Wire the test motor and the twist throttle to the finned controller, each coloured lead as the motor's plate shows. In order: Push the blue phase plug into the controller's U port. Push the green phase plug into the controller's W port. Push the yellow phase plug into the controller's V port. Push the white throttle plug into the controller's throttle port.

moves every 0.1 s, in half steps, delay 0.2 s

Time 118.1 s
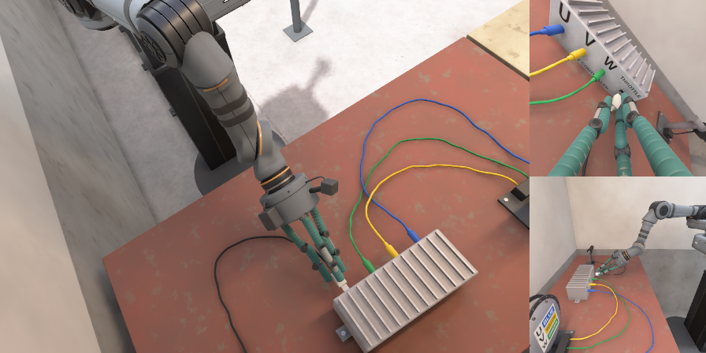C561 R501679288545555429530416454021e448588360

R511496481
R515496477
R515494477
R519494473
R519494473
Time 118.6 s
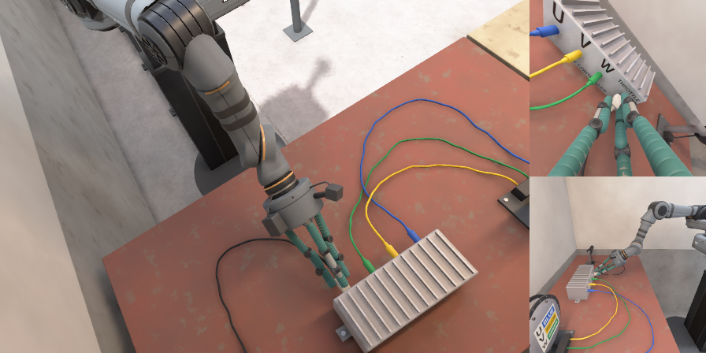C561 R502679286544556430530417453021e449588358

hold
R509496485
R506496492
R502498498
R500500502
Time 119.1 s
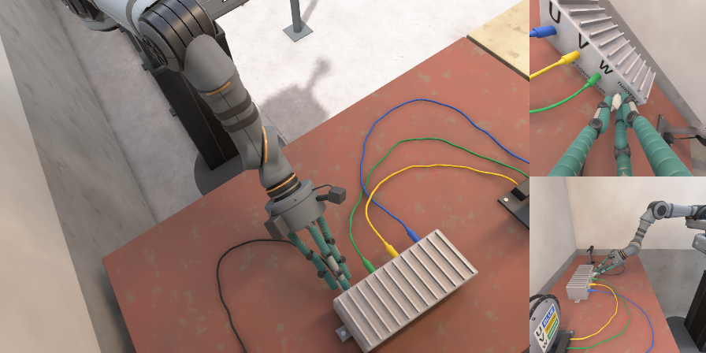C561 R503679285544557430530418452021e449588358

R498500502
hold
hold
hold
hold
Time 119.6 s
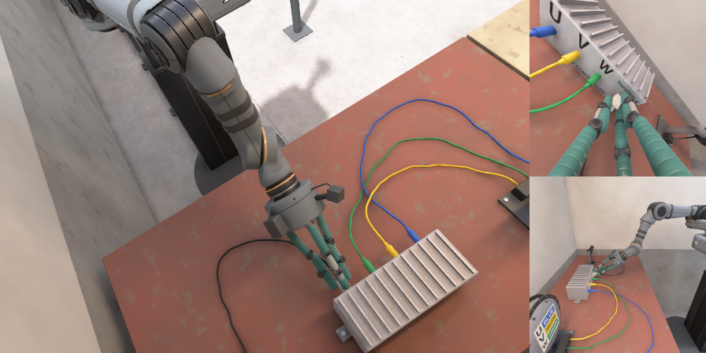C561 R503679285545555429530416454021e449589358

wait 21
R498500504500500500513
hold
hold
R500498500
hold
hold
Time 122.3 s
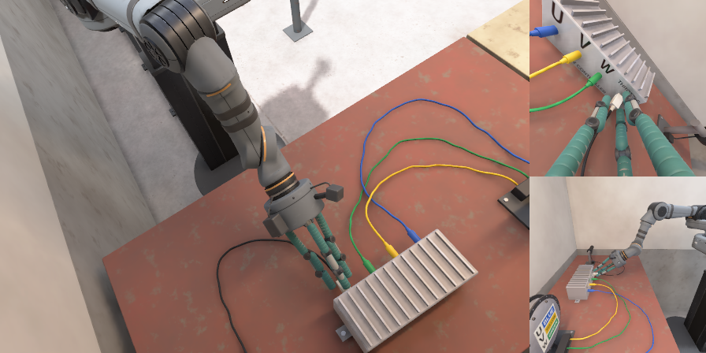C561 R503679286545555429530416454034e449589359

hold
R496494504
R491488513e489488513
R483480525
R478470533
R476454541
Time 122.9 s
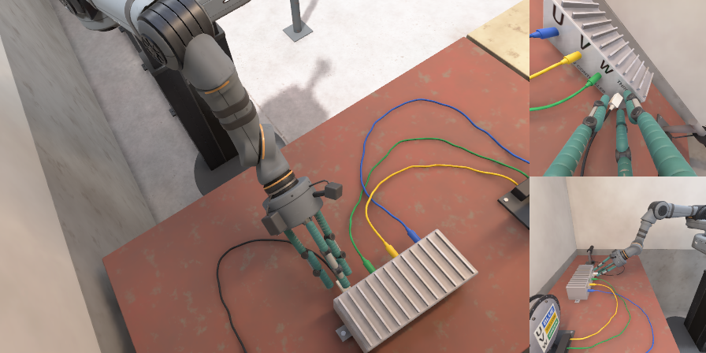C561 R501678287545555429530416454034e447586361

R472444546
R470436546
R472434544
R478442537
R484454529
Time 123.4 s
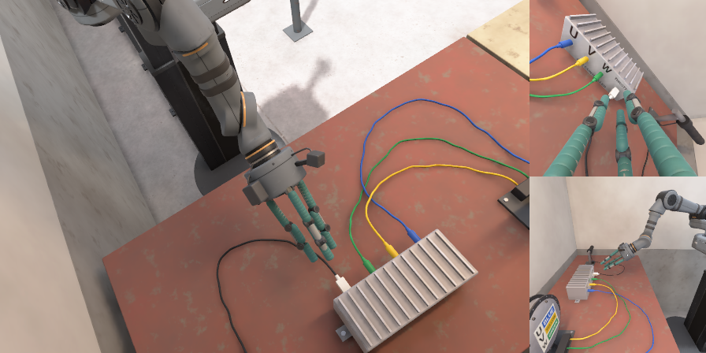C561 R494664299545554429529416454034e441570370

R489468519
R493480512
R494492504
hold
R502500500
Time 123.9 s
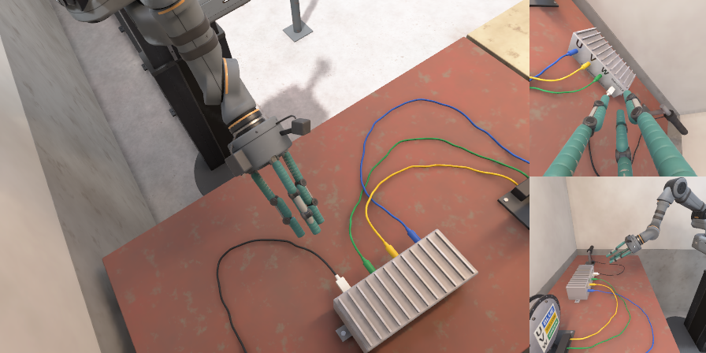C561 R490654305545555429529416454034e437562375

hold
hold
hold
hold
hold
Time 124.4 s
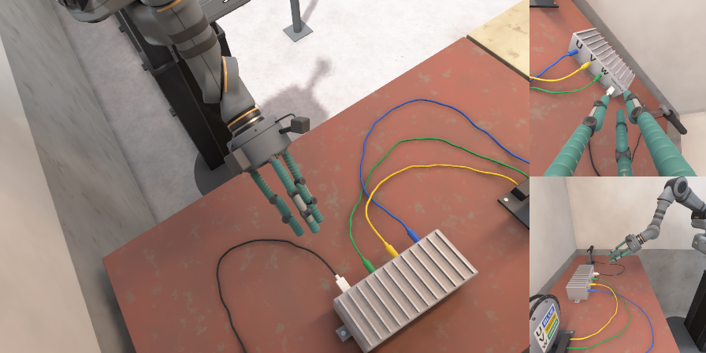C561 R490654305545555429529416454034e438562375

hold
hold
hold
hold
hold
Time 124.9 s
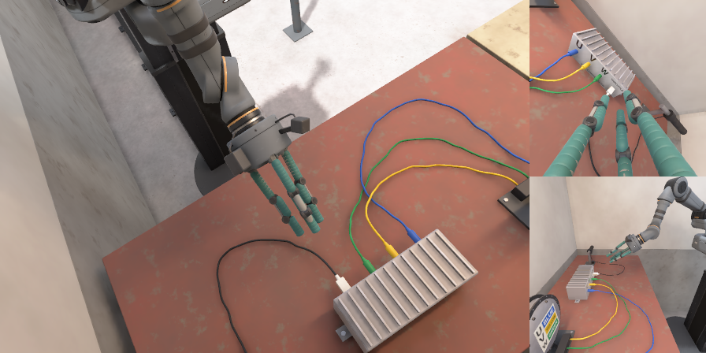C561 R490654305545555429530416454034e438562375

done
